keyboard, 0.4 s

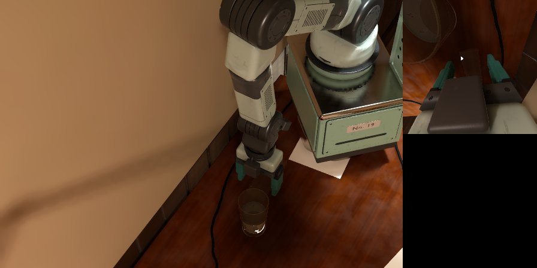R 44 1328 870, -1 100 -1, -86 0 52, 79. Camera 1371, -6 79 61, 100 7 0

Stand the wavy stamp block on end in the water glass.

> f25 x9
